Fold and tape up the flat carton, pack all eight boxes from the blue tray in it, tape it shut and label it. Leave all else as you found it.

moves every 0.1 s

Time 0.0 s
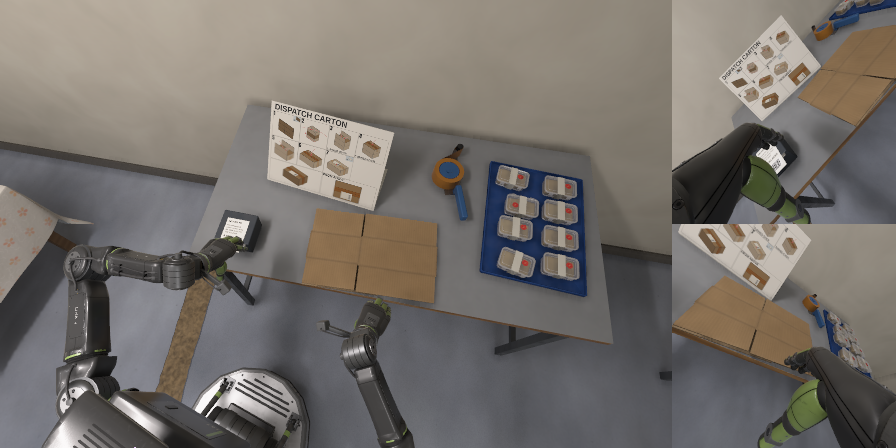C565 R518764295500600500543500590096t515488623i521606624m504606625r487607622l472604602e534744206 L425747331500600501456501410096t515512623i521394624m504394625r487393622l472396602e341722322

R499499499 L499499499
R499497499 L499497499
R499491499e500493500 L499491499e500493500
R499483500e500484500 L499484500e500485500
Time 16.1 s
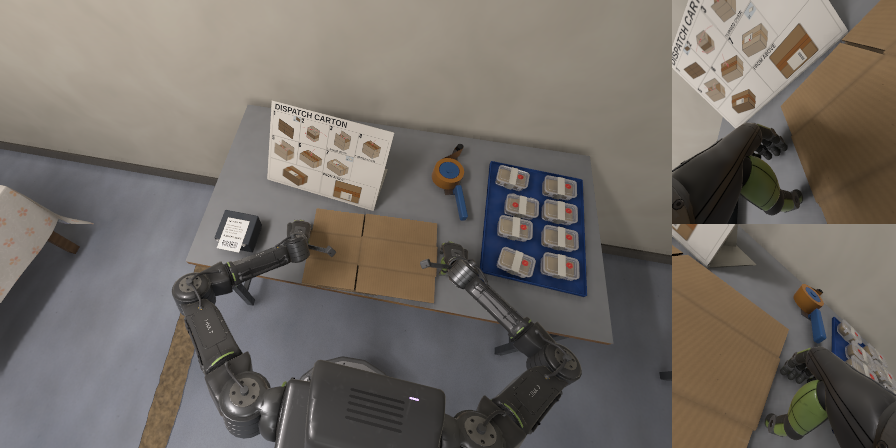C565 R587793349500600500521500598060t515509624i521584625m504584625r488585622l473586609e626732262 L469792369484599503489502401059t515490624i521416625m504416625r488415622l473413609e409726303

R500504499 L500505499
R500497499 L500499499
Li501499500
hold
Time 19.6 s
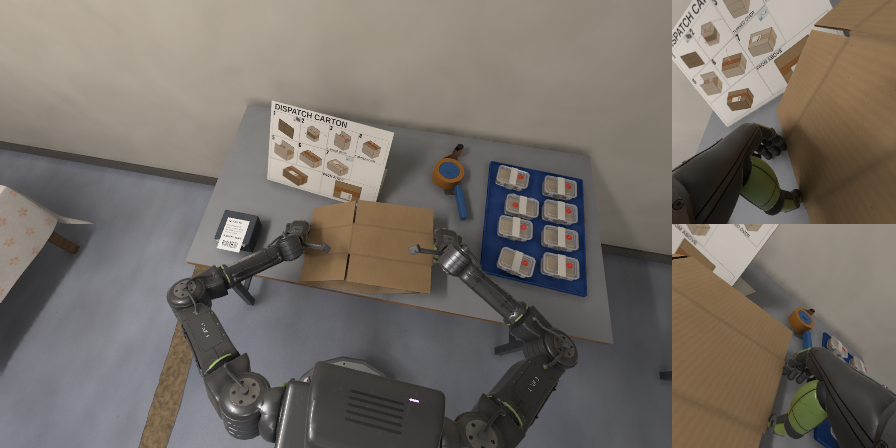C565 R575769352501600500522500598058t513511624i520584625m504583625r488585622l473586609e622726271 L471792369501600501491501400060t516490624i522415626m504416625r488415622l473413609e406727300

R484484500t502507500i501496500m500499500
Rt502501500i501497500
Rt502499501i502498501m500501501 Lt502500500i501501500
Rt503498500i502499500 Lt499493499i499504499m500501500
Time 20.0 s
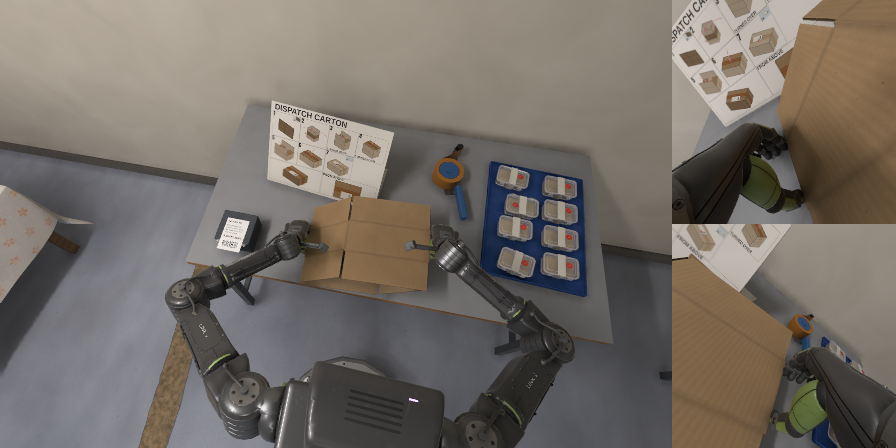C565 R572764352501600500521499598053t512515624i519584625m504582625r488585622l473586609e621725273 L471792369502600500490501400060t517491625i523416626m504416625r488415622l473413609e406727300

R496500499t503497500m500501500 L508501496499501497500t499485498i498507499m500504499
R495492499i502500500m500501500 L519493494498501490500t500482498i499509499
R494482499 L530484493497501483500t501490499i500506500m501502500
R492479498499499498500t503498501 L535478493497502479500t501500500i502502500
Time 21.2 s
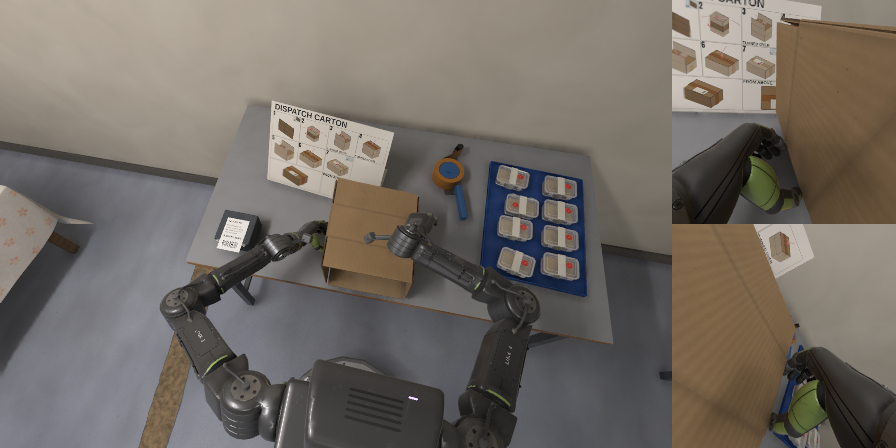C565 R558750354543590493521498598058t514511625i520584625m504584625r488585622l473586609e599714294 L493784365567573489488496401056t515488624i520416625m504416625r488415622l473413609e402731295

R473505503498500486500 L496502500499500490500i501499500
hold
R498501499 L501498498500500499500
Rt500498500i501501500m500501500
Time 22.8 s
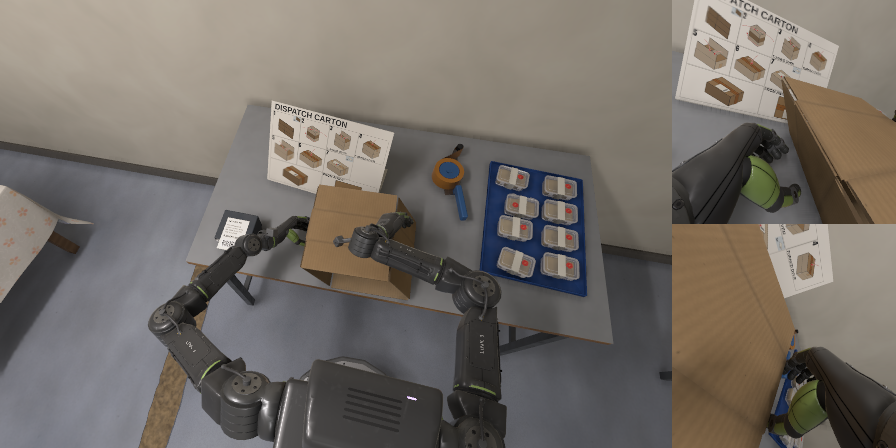C565 R544755356556582491520497598060t515509625i521585625m504584625r488585622l473586609e581715301 L477776368583554487487495401045t515483624i521422625m504423625r488422622l473420610e396734286

R491507501 L462475505499500491500t499500500i500501500m500501500l500499500
R491507501500500501500 L462476505499500490500t500491499i500505500m500503500l500501500
R490508501500500503500 L462478505499500490500t500502500i500501500m500501500
R489510501501500508500 L462480505498500489500
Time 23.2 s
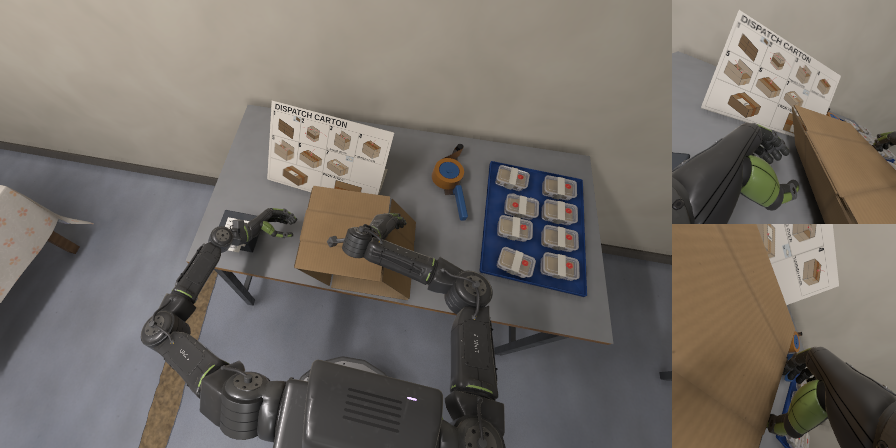C565 R539759357554584491520497598060t515509625i521584626m504584625r488585622l473586609e577717301 L460766370590541486487495401039t515479624i521425625m504425625r488423622l473421609e393735281

R488511500502500513500i501499499 L464482505498500488500
R492507500502500511500 L476488502499500491500
L491494500
R501499499
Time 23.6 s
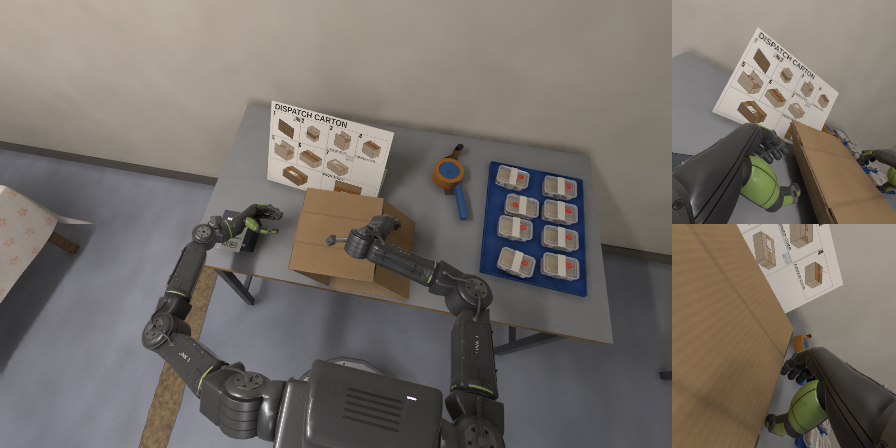C565 R536762358543590493521498598060t515509625i522583625m504584625r488585622l473586609e578720300 L451762372594531485486495401044t515483624i521424625m504424625r488423622l473421609e393736280

Ri500501500
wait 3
R502500499 L502499499
hold
hold
Ri499501500
hold
hold
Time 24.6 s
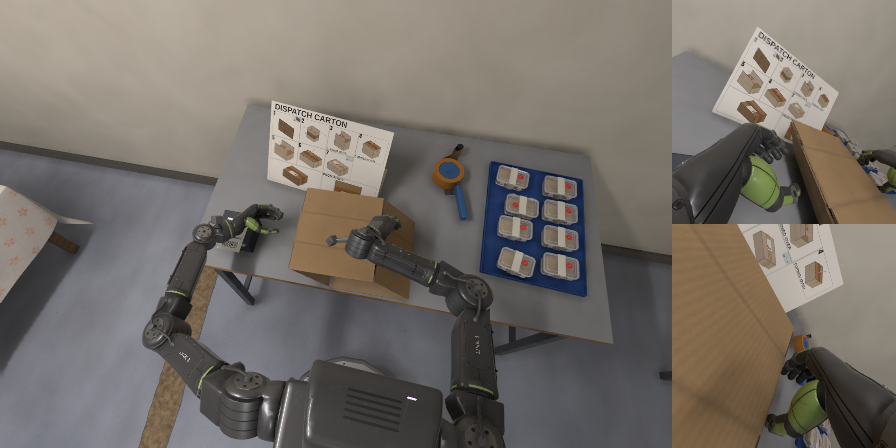C565 R536763358543590493521498598060t515509625i520584625m504584625r488585622l473586609e579720300 L451762372594531485486495401044t515483624i521424625m504424625r488423622l473421609e393736280

hold
hold
hold
Ri501501501
hold
Ri501500500
hold
hold
hold
hold
hold
hold
hold
hold
hold
hold
hold
hold
Ri500499500
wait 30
R509494497501500510500
R518490496503500520500e541503488
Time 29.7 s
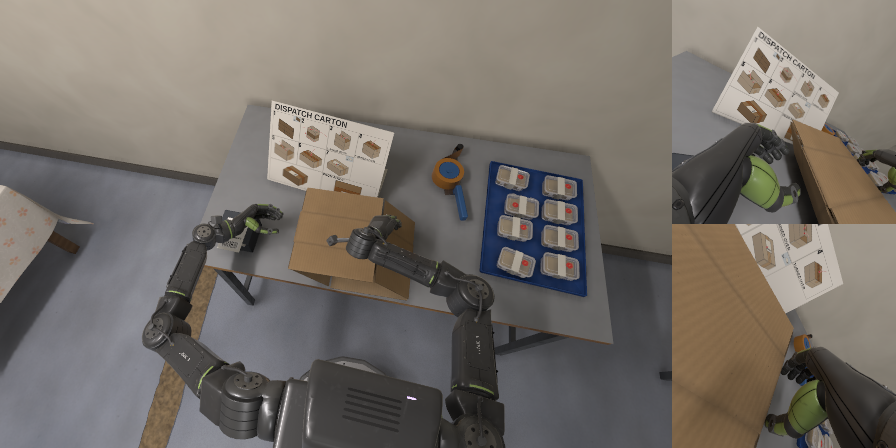C565 R537762358538592494521498598060t515509625i521584625m504584625r488585622l473586609e582721300 L451762372594531485486495401044t515483624i521424625m504424625r488423622l473421609e393736280

R526488495504500524500 L502498498
R529488494504500522500
R531487494503500517500
R531488494501500512500
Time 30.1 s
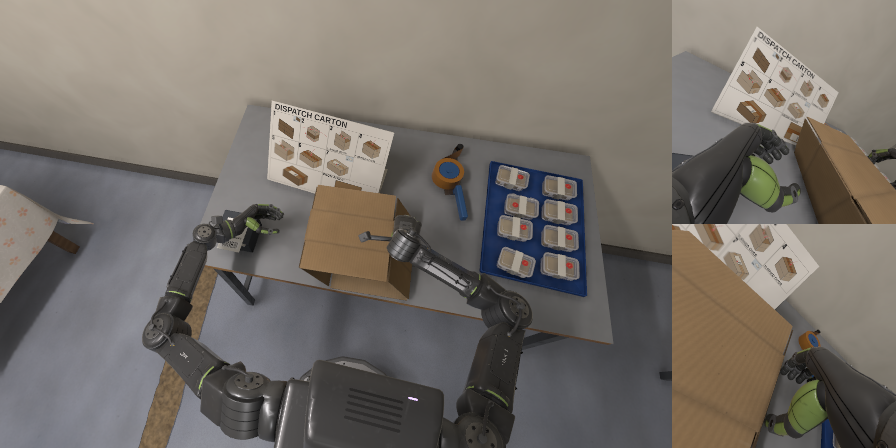C565 R547757356508600499521499598060t515509625i521584625m504584625r488585622l473586609e603723290 L452762372594531485486495401044t515483624i521424625m504424625r488423622l473421609e393736280

R533490494501500512500
R535493494502500514500
R538497494503500518500e538504463
R538500493503500522500
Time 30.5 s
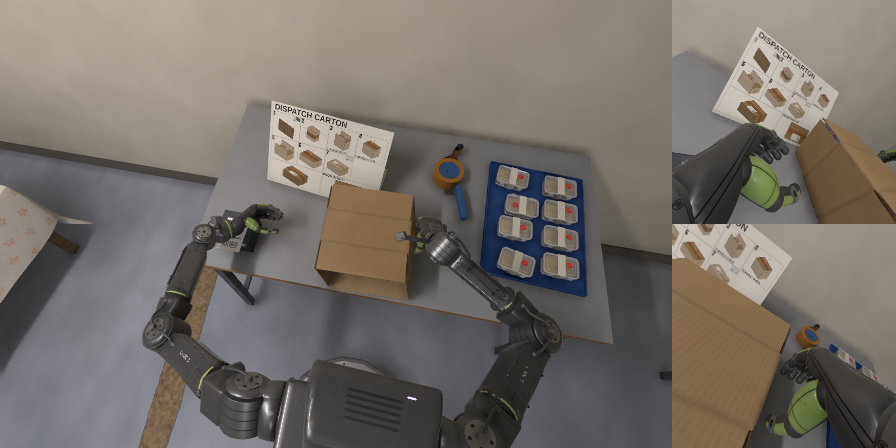C565 R561755354486599502521501598060t515509625i521584625m504584625r488585622l473586609e618725277 L451762372594531485486495401044t515483624i521424625m504424625r488423622l473421609e393736280

R536502493503500523500
R532503494503500521500
R520501497503501513500
R507499498501501505500
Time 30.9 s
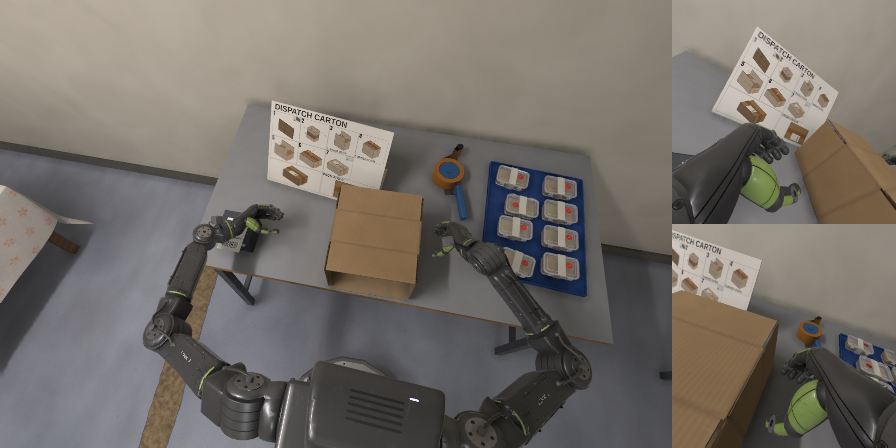C565 R573755352459591507521502598060t515509625i521584625m504584625r488585622l473586609e629727261 L452762372594531485486495401044t515483624i521424625m504424625r488423622l473421609e393736280

R500499499500500501500
hold
hold
hold
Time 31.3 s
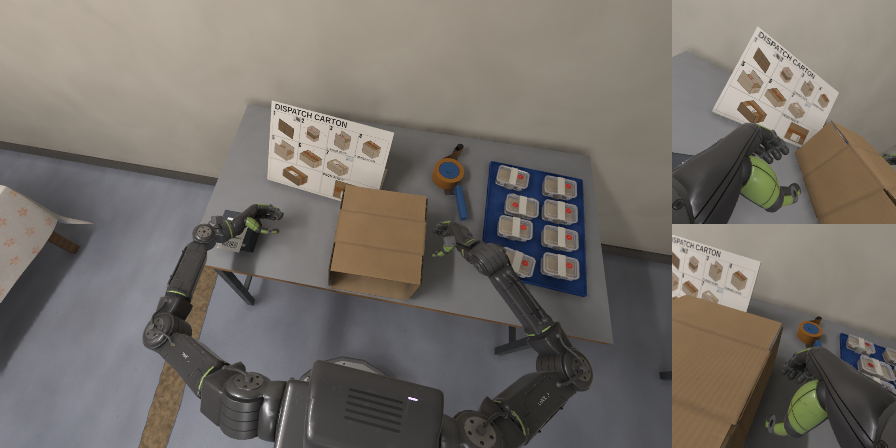C565 R573755352458591507521502598060t515509625i521584625m504584625r488585622l473586609e629727260 L451762372594531485486495401044t515483624i521424625m504424625r488423622l473421609e393736280

hold
R500499499
hold
hold
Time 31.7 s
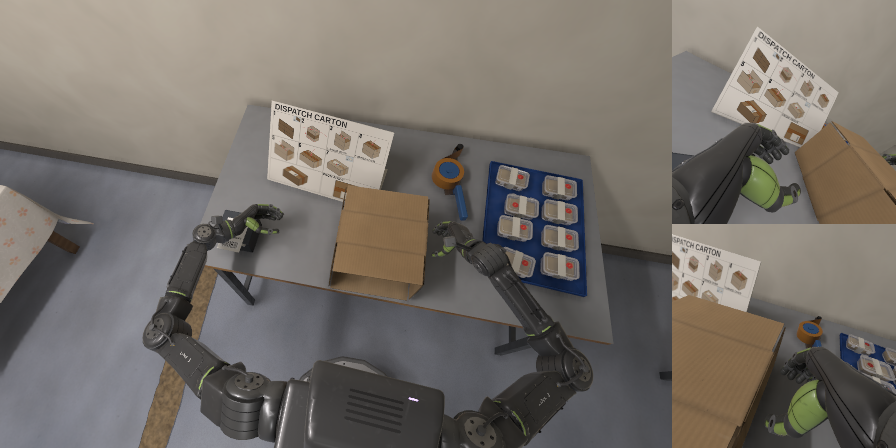C565 R573755352458591507521502598060t515509625i521584625m504584625r488585622l473586609e629727260 L451762372594531485486495401044t515483624i521424625m504424625r488423622l473421609e393736280

hold
R501500499500500502500i500499500m500499500r500499500l500499500 L503499498499500499500
R502506498500501513500t500504500i500495500m500495500r500495500l500493500 L516503496497500497500
R503513497500503525500 L530507494495500494500
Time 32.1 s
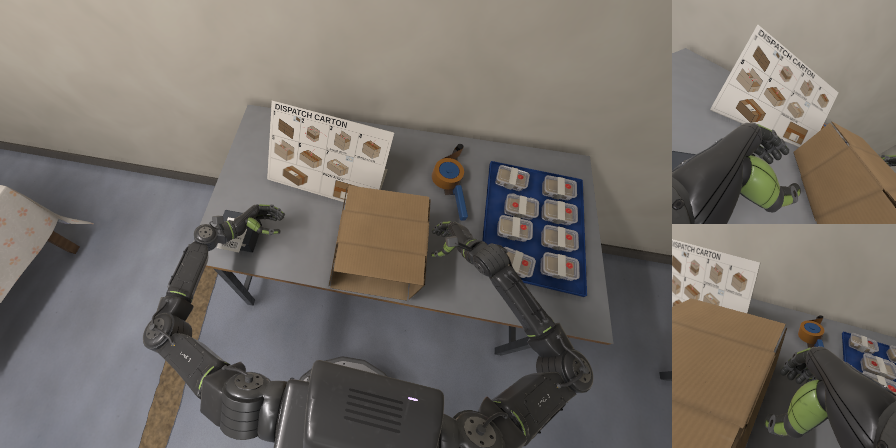C565 R572756352451587507521504598058t515510625i521582625m504583625r488584622l473584609e630729258 L454763371595529485486493401044t515483624i521424625m504424625r488423622l473421609e394737280

R505516498500504531500t500504500i500495500m500495500r500495500l500495500 L536508493493500492500
R505517498500504532500t500504500i500496500m500496500r500496500 L537507493493499492500e512518501
R504517498500504532500t500504500 L537508493493499493500
R502517498500504532500t500500499i500499500m500499500r500498500 L536509494493499493500
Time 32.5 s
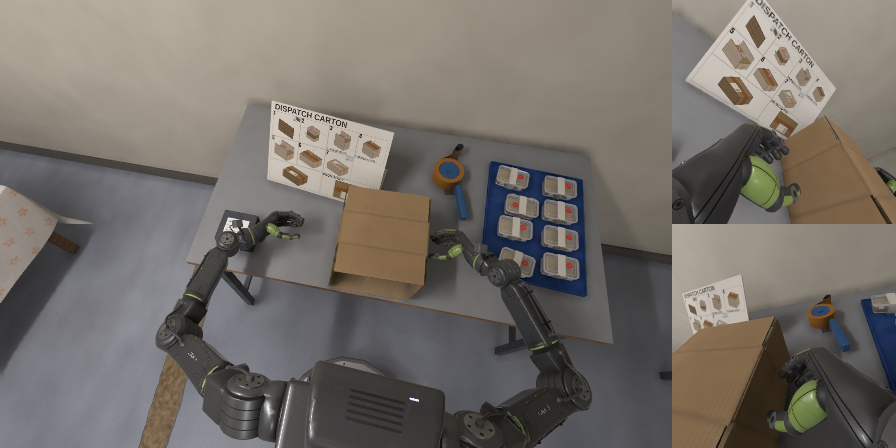C565 R573763351418556510522515596047t515515625i521577625m504577625r488578622l473579609e630737249 L470766368597516483486484402044t515483624i521424625m504424625r488423622l473421609e399744280

R501517498500504532500t501509499i500495500m500497500 L535509494493499492500
R500518498500504531500t500501500i500499500m500499500 L535508493494499492500
R499516498500503529500t500509499i500496499m500497499 L532507493494499493500
R497514498500503525500t499498500i500503500m500501500 L528507494495500494500
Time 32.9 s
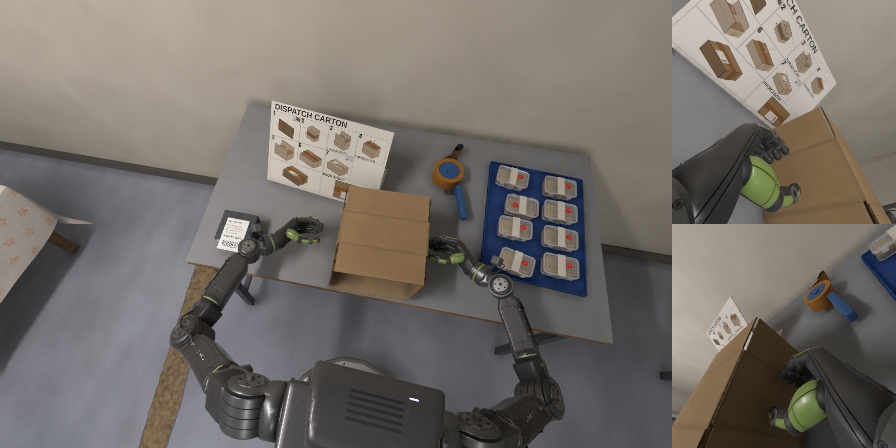C565 R573769351402513515518524595040t515520624i521574625m504575625r488577622l473579609e621753244 L485770366599503483485476404044t515483624i521424625m504424625r488423622l473421609e405750281

R492510499500502515500t500498500 L524505495497500497500
R486506501 L520504496e507503504
R484503502i500501500 L517503496500500500500e506502504
R485503501 L514504497e506503503
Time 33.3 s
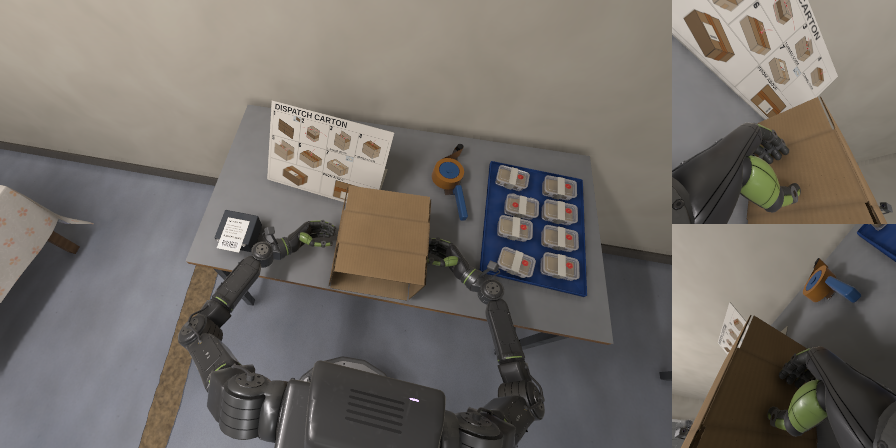C565 R568772352401500517516526595043t515518624i521576625m504576625r488577622l473579609e615759244 L494772364599500483484474405044t515483624i521424625m504424625r488423622l473421609e408753282

R490501500 L508502498
R494500499
Lm500499501
Rt498500501
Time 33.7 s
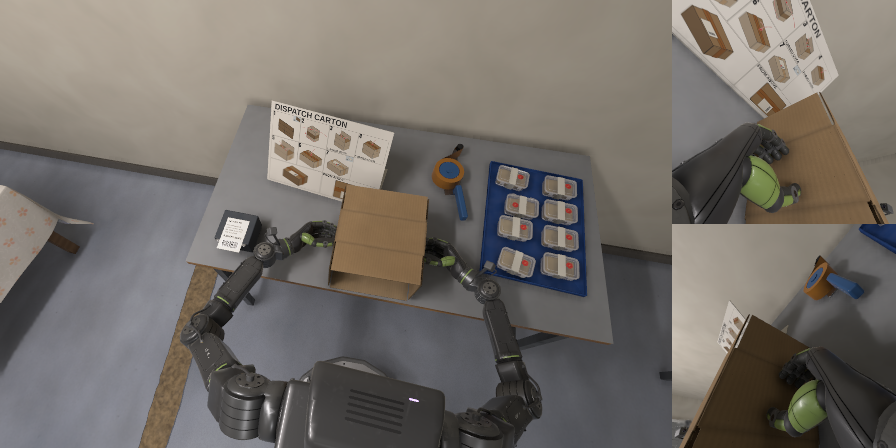C565 R567773352401500517516526595044t516517624i521576625m504576625r488577622l473579609e614759245 L495772365599500484484474405044t516483624i521424625m504425625r488423622l473421609e409753283

R495497499 L506497496t499500500
R495485499 L506485496m499498501
R494471499t499501500 L506471497t499500501
R494464499501500500500 L505464497m500499501
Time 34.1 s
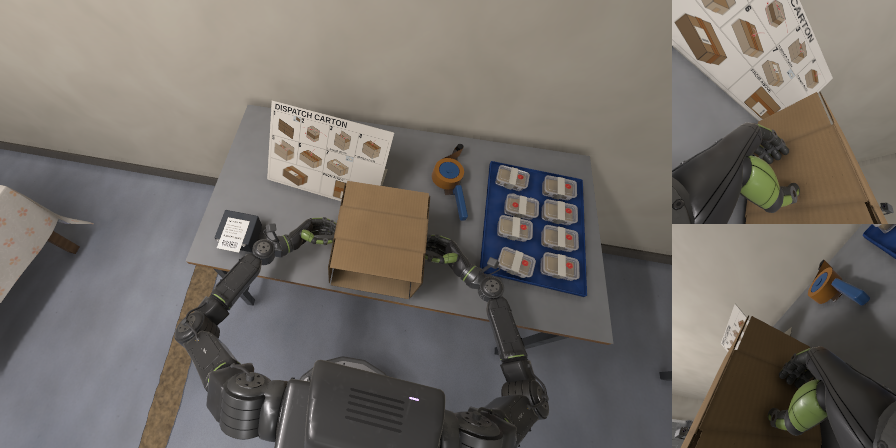C565 R567765352401500517516526595044t514517625i521577625m504576625r488577622l473579609e617757245 L495765365599500483484474405043t514482624i521424625m503423625r488423622l473421609e406750283

R494466498e515483502 L505466496
R493478498i500499500 L505477497
Rt501500500
R494498499
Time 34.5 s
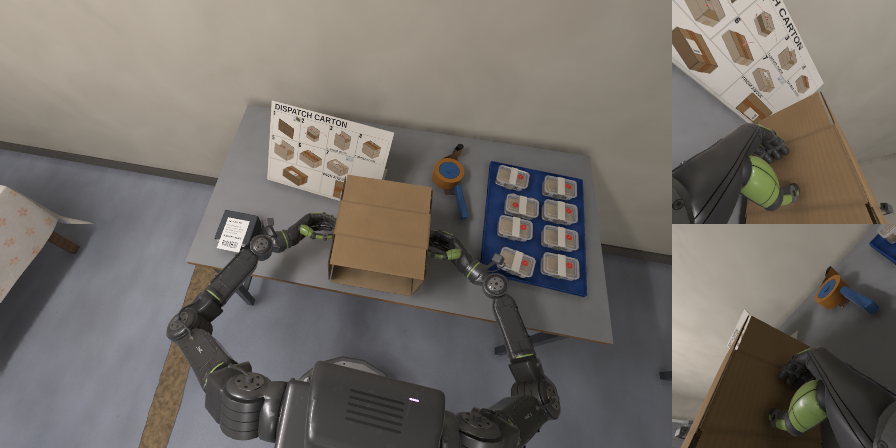C565 R567758352401500517516526595044t514517624i521577625m504576625r488577622l473579609e621752245 L495758364599500483484474405043t514482625i521424625m504424626r488423622l473421609e403745285

R494498499 Lt501501500
Ri500498500 Lt502502500
Rt502500500
L505498496 B500501501
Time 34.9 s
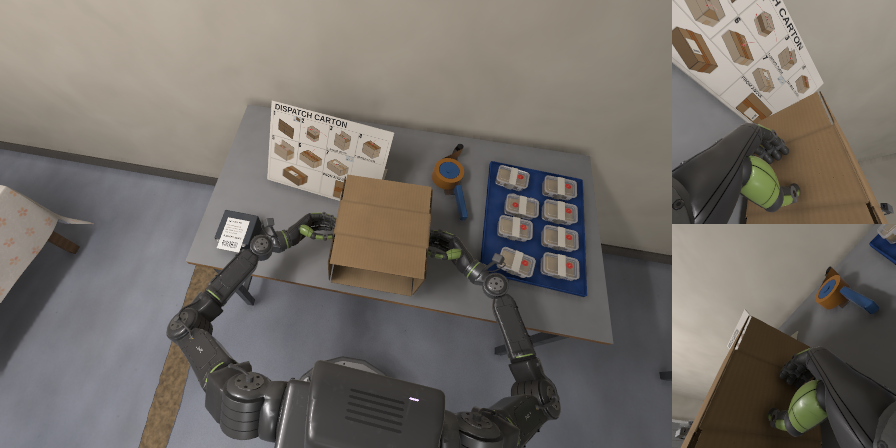C565 R567758352401500517517526595044t515517624i521577625m504576625r488577622l473579609e621752245 L495758364599500483484474405043t515483624i521424625m504424625r488423622l473421609e403745285

B501502502
Lm500498500 B501504504
Rt501501501i500498500 Lt501501501 B502505505
B502507506
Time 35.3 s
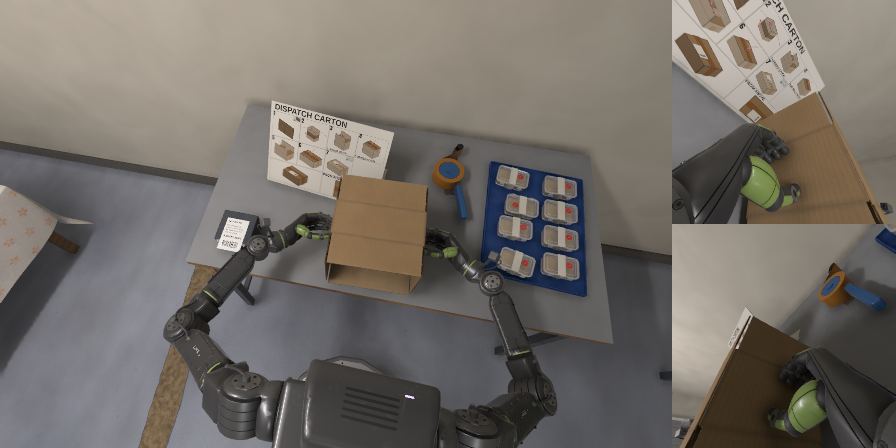C565 R564758354401500516515526595043t515518624i521576625m504576625r488577622l473579609e619752247 L492758365599500484485474405044t515483624i521424625m504423625r488423622l473421609e401745284

Ri500498500 B503508507
Ri500500501 B503509509
Rt501499500i500501500 Lt501501500 B503509510
Rt501498500 B503509509
